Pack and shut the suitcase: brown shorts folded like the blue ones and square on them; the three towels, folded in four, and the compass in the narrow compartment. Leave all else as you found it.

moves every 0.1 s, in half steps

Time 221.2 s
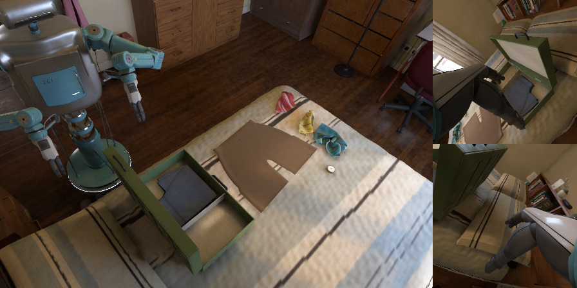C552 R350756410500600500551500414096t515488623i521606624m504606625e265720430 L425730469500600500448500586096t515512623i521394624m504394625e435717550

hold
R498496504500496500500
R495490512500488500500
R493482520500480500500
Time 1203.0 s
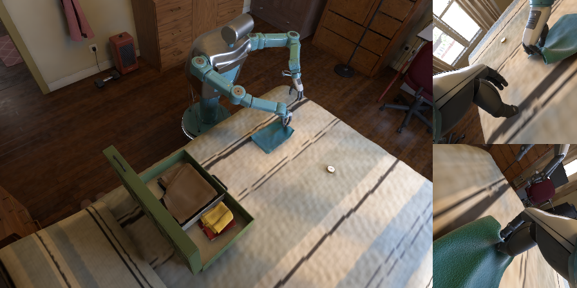C552 R643840560513598486574499567002t514530624i522547625m504546625e552783563 L659817607498600503446497584053t515487625i521419625m504419625e656765699

R490484492504500496500
R483474485506500494500
R479468483508498492500
R477466481508498490500
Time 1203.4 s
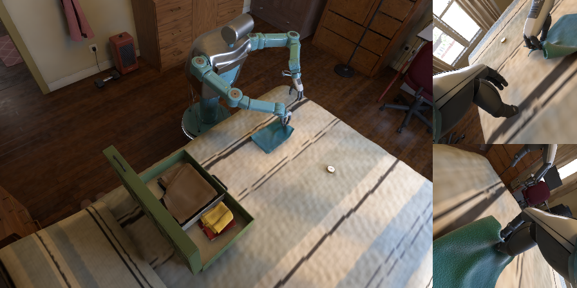C552 R640835558517598490574494567002t514530624i522548625m504547625e546783556 L659817607498600503446497584053t515487625i521419625m504419625e656765699

R477468481510500491500
R475470479510500493500
R471476477510500493500
R469480474508500492500
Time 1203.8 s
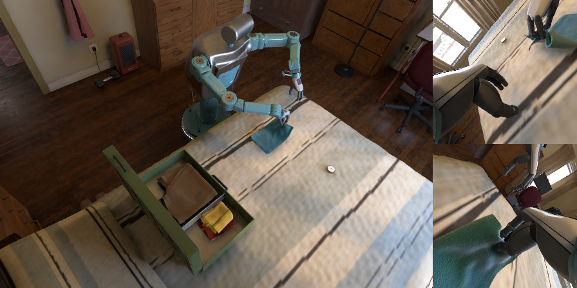C552 R635828554524597497573484566002t514530624i522548625m504547625e538783548 L659817607498600503446497584053t515487625i521419625m504419625e656765699

R467484472510500493500
R467486472510498493500
R465488472510498491500e459508474
R465488472508500490500
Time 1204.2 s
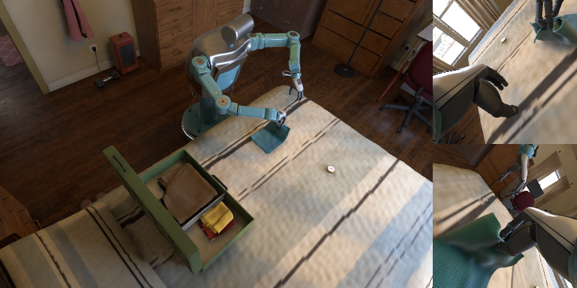C552 R628825548530595503571475566002t514531624i522548625m503547625e529786543 L659818607498600503446497584053t515487625i521419625m504419625e656765699

R467490472510500493500
R467498472510500495500
R467508472510498495500
R465512470510498493500
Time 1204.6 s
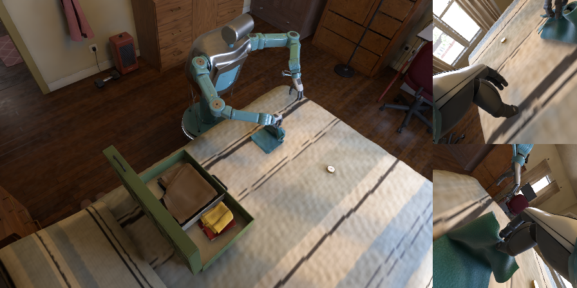C552 R621824542535593510570467564002t514531624i522548625m503547625e522789540 L659817607498600503446497584053t515487625i521419625m504419625e656765699

R465512470510498493500
R465512470510500495500
R467514472508500494500
R469518474508498494500
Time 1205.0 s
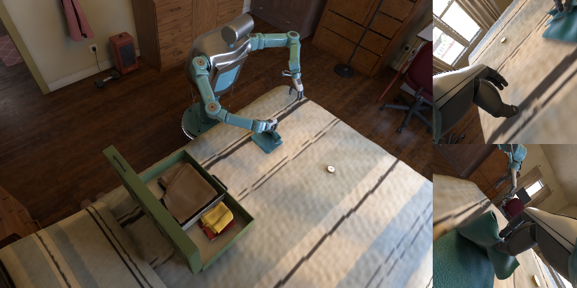C552 R614827536539590517568459561002t514531624i522548625m503547625e516793539 L659817607498600503446497584053t515487625i521419625m504419625e656765699

R471524477508498496500t503520494
R475530479508498496500
R475532481506498496500
R475532481506498496500
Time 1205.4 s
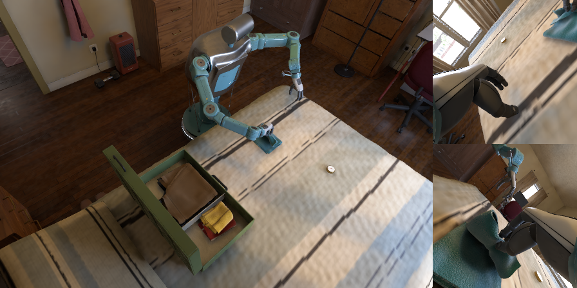C552 R609832533542588522565454560001t514531624i522548625m503547625e514796540 L659817607498600503446497584053t515487625i521419625m504419625e656765699

R475532479506500496500
R477532481508500496500
R479532481508498498500
R485530483506498498500
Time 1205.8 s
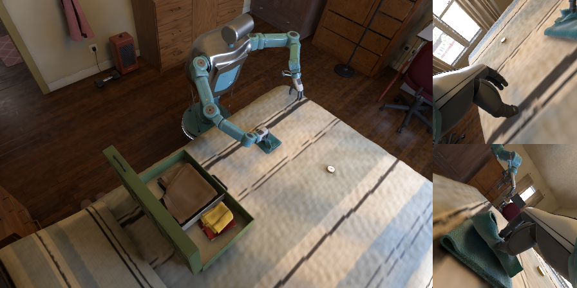C552 R604839529544586527564449558001t514531624i522549625m503547626e515799541 L659817607498600503446497584053t515487625i521419625m504419625e656765699

R489522487504498498500
hold
hold
R500500500
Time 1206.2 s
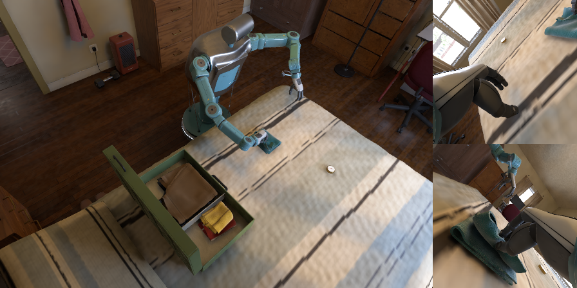C552 R602842527544585529563447557001t514531624i522549625m503547626e518799542 L659817607498600503446497584053t515487625i521419625m504419625e656765699

hold
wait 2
R500504500
R498506502500502498500
R498506502
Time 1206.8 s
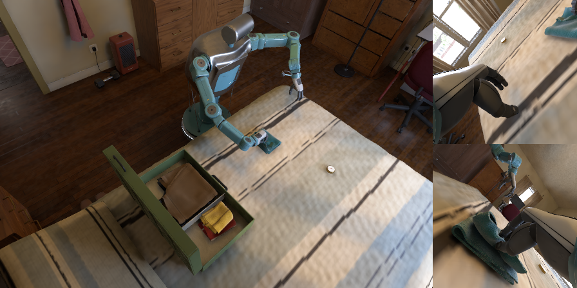C552 R601843527545585529563447557001t514531624i522549625m503547626e517800542 L659817607498600503446497584053t515487625i521419625m504419625e656765699

R496506500
hold
hold
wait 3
Rt503517494i498489495m501496497
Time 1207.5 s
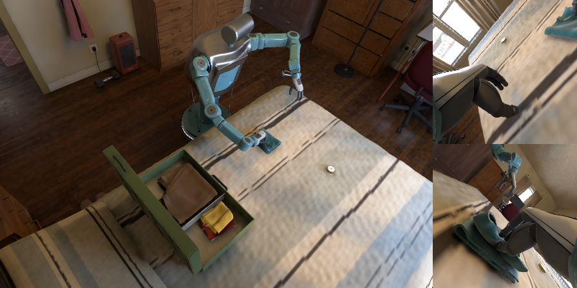C552 R601844527545584529563447557001t514531624i522549625m503547626e517800542 L659817607498600503446497584053t515487625i521419625m504419625e656765699

R498500500500500502500t502507498i499503500m500508500
R498500498498500502500t501494500i499517501m500519500
R498500498498500502500t501490500i500520500m501521500
R498498498498500502500t501488501i499518500m501516500
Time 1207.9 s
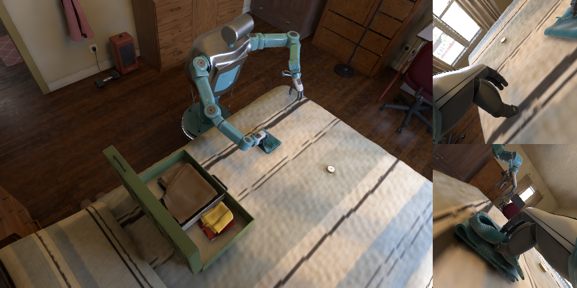C552 R601844526544585528563448557025t515526624i522566626m504566625e516800542 L659817607498600503446497584053t515487625i521419625m504419625e656765699

R496498498t500493500i499511499m501509500
R496498498498500502500i499504499m500504500
R498500498
hold
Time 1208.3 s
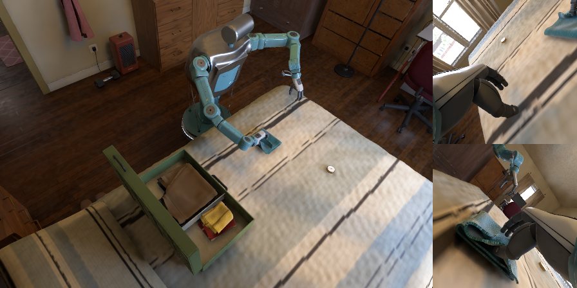C552 R600843526543586527564450558036t515521624i521572625m504572625e515800542 L659817607498600503446497584053t515487625i521419625m504419625e656765699

R500500500
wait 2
R494500496496500504500
R487500489492500510500e485486487
R481498483487500513500
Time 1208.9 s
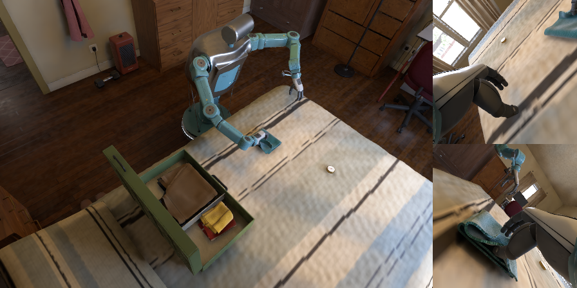C552 R599844525541587525565452559036t515521624i521572625m504572625e514799541 L659818607498600503446497584053t515487625i521419625m504419625e656765699

R477496479487500515500
R475496479487502517500
R475494477485504515500
R473494479487504513500
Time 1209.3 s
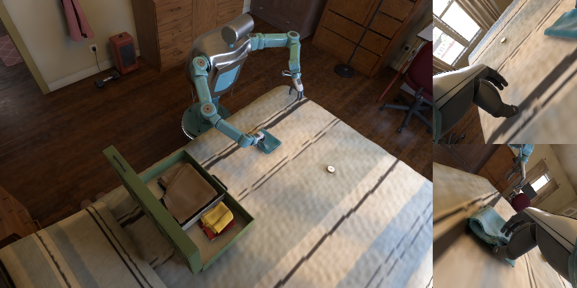C552 R593843520530594515571468562036t515521624i521572625m504572625e509795537 L659817607498600503446497584053t515487625i521419625m504419625e656765699

R473494479489506513500
R475490481491508514500
R475486483491510512500
R477480487494514508500
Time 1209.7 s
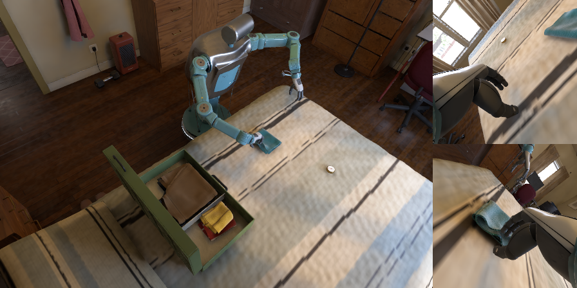C552 R587841515522597506577479560036t515521624i521572625m504572625e503792535 L659817607498600503446497584053t515487625i521419625m504419625e656765699

R477476489498518506500
R478474491500520506500
R478472493500522506500e458476490
R478472493500522506500
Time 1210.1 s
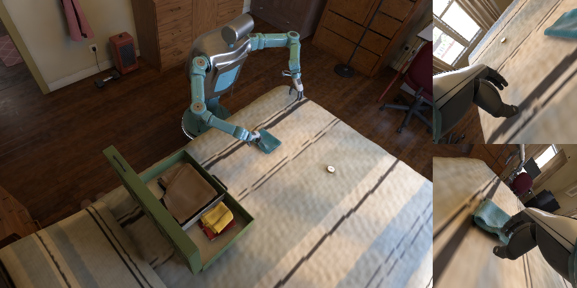C552 R583836513518598502586484549036t515521624i521572625m504572625e494788533 L659817607498600503446497584053t515487625i521419625m504419625e656765699

R476472491500520506500
R478472491500520506500
R480472493500520506500
R482478495500518504500
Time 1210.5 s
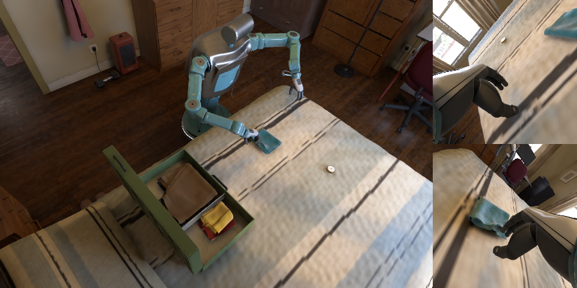C552 R578830511514599499592487536036t515521624i521572625m504572625e487784532 L659818607498600503446497584053t515487625i521419625m504419625e656765699

R486484493500514504500
R492490496
hold
hold
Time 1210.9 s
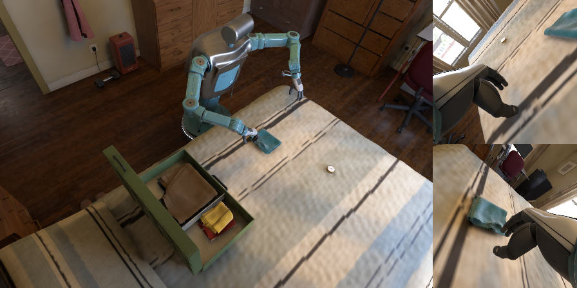C552 R576827511511599498595490529036t515521624i521572625m504572625e484782532 L659817607498600503446497584053t515487625i521419625m504419625e656765699

hold
R496500500500502500500 L485502487498500500500
R492498502 L469502470
R488496501500504500500 L452504456496500498500
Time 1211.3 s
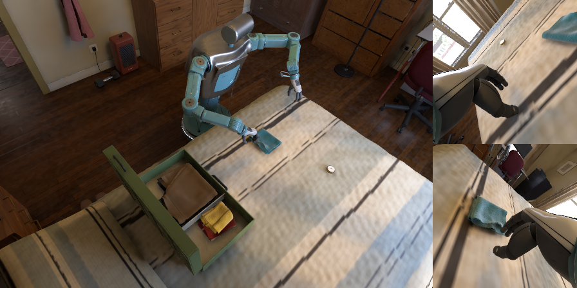C552 R575827511511599498595490528036t515521624i521572625m504572625e483782532 L656818604498600502446497584053t515487625i521419625m504419625e657765696

R486496499500506502500 L441506447496500496500
R484494499500506502500 L435506441496500496500
R484494501500506502500 L435506439494500498500e502502424
R484494501502508500500 L437506441494500498500
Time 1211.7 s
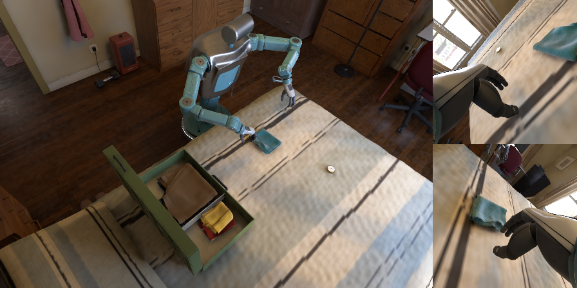C552 R571826511510599498597491523036t515521624i521572625m504572625e479781532 L642819590501600498445502584053t515487625i521419625m504419625e657767681

R484494501502508500500 L437506443494500496500
R484494501500506502500 L435508441494498496500
R486496501500504502500 L435512441
R486498499502504500500 L437516441496498498500e474510417
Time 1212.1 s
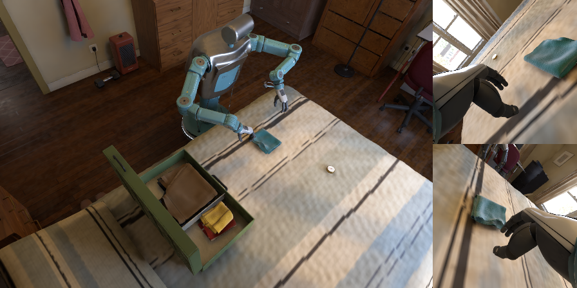C552 R568825511509600498598492519036t515521624i521572625m504572625e476780532 L628821578503600495445506583053t515487625i521419625m504419625e655769664

R484498499502504500500 L439516441494496496500e470508418
R484498501500504502500 L439516441494496496500e464514418
R486498501500504502500 L437518441494496496500e460518422
R486496499502504502500 L437518441494496496500e454518424
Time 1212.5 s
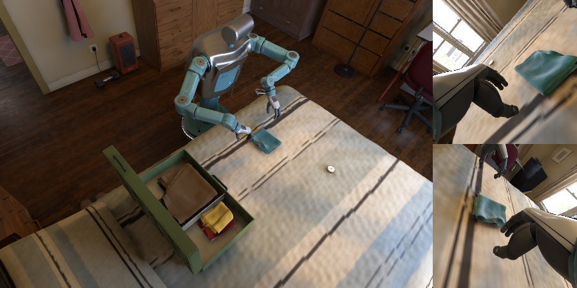C552 R565824511508600498598492516036t515521624i521572625m504572625e472779533 L615825565506599491442511581054t515487625i521419625m504419625e647772647

R484496499502504500500 L437518441494496496500e450516427
R484498499502504500500 L439518441494496498500e445518431
R484498501502504502500 L439520441494496496500e443518437
R482498503502506502500 L445532445494494496500e439526443
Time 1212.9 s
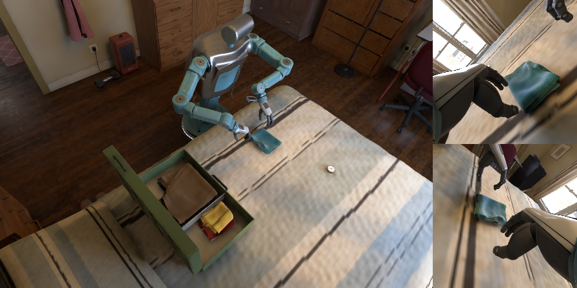C552 R561824511507600499599493513036t515521624i521572625m504572625e469779534 L602829552509599488440515578054t515487625i521419625m504419625e635775632

R480500503502510500500 L454546452494494496500e440532453
R480500503502510500500 L466546460494494496500e448530465
R484500501502508500500 L475536471494494498500e459524476
L487520485
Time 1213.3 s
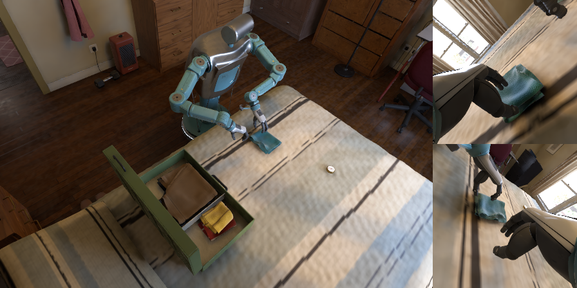C552 R558824512507600500600493506036t515521624i521572625m504572625e465777535 L596837545512598486437519575054t515487625i521419625m504419625e624781624

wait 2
L500500500
hold
L500506500
L500510500e498518502
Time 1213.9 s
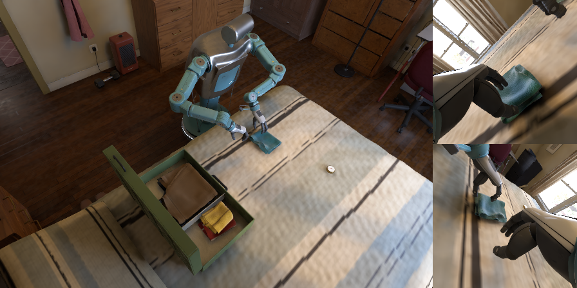C552 R558824512507600500600493506036t515521624i521572625m504572625e465777535 L595838544512598485437519575054t515487625i521419625m504419625e623782623

L500516500e496526504
L502520500e496526506
L502520500e496518504
L500520500e496514502
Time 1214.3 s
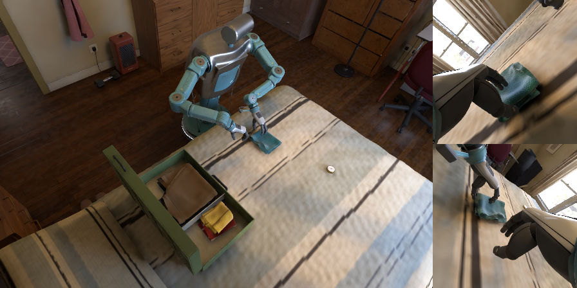C552 R558824512507600500600493506036t515521624i521572625m504572625e465777535 L596842544512598485437519575054t515487625i521419625m504419625e623787624

L500522500e496518502
L500522500e496522504
L502520500502500500500e496524506
L502520502e494522506
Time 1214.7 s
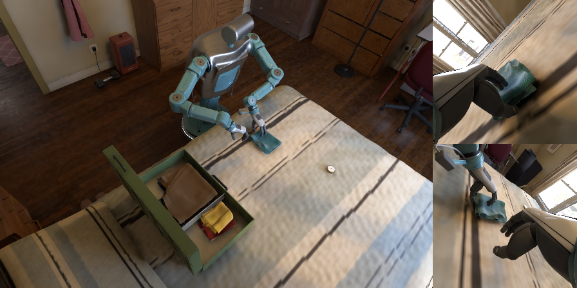C552 R558824512507600500600493506036t515521624i521572625m504572625e465778535 L596847544512598486437519575054t515487625i521419625m504419625e622791625

L500516500e496516504
L500512500
L500508500
hold
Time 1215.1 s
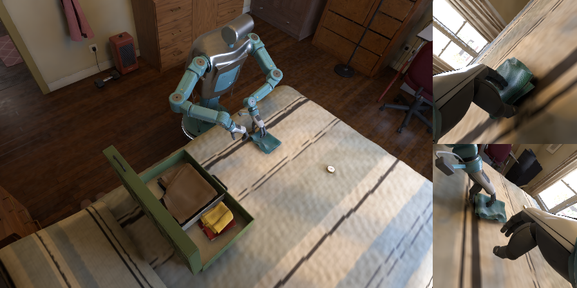C552 R558824512507600500600493506036t515521624i521572625m504572625e465778535 L596849544512598486437519575054t515487624i521419625m504418625e621793625

hold
hold
L500506500498500498500t500494500i500505500m500505500
hold
L502506500496500498500i500505500
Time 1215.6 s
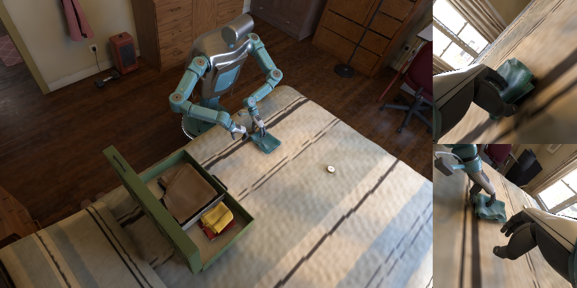C552 R558824512507600500600493506036t515521624i521572625m504572625e465778535 L596849544513598484437520575047t515484625i521422625m504421625e621793625

L502506500496500496500t500495500i500505500m500505500
L500506502496500494500t500496500i500505500
L500506502494500494500t500496500i500505500m500505500
L500506500492500494500t500496500i500505500m500505500
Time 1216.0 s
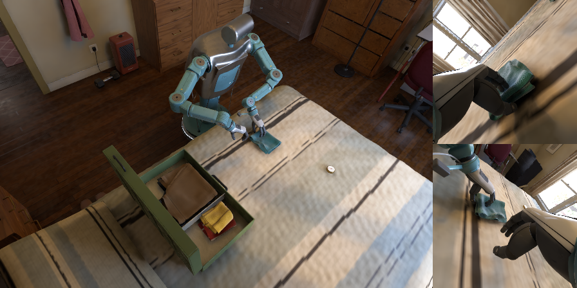C552 R558824512507600500600493506036t515521624i521572625m504572625e465778535 L596848544517597480438526574039t515480625i521427625m504426625e621794626

L502508500492500494500t500496500i500505500m500505500e496516506
L500508500492500494500t500496500i500505500m500505500e494522510
L502508500490500492500t500496500i500505500m500505500e494524510
L502510500489500489500t500496500i500506500m500505500
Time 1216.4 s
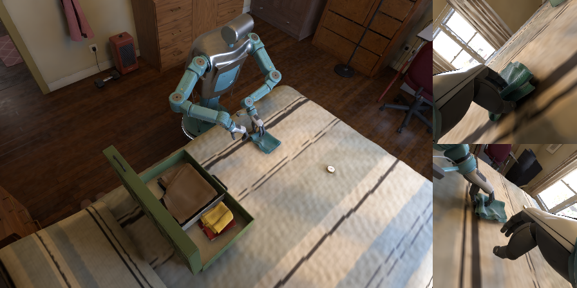C552 R558824512507600500600493506036t515521624i521572625m504572625e465777535 L596848544521595475439532573031t515476624i521431626m504430626e620797627

L502510502489500489500t500496500i500506500m500506500
R500500500 L500510502489500489500t500497500i500506500m500506500
L500510502489500489500t500497500i500507499m500506499e492520506
L500510500490500492500t500497500i500507499m500507499e492524508
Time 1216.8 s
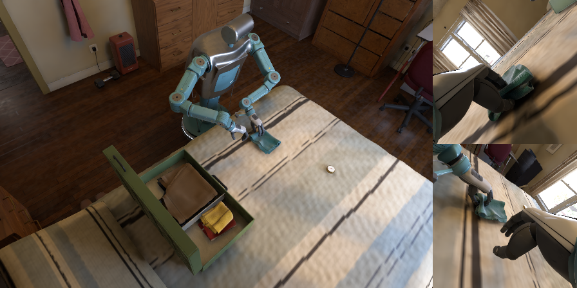C552 R558824512507600500600493506036t515521624i521572625m504572625e465777535 L596849544527590467442543569020t515471624i521437626m504435626e619800628

L502508500492498494500i500507499m500506499e494522508
L502508500t500498501i500506500m500506500e494514506
Lt500497501i500506500m500506500
Lt500502500i500507499m500507499
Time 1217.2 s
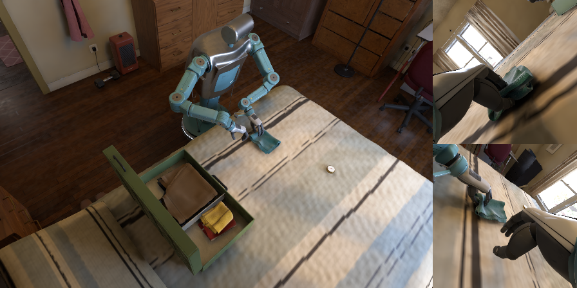C552 R558824512507600500600493506036t515521624i521572625m504572625e465777535 L596848544530588464443547567014t515469625i521441627m504440627e618803629

L502510500i500509499m500508499
Lt500495499i500506498m500504498
Lt501488498i499509497m501505497
Lt501482496i499512495m501507496
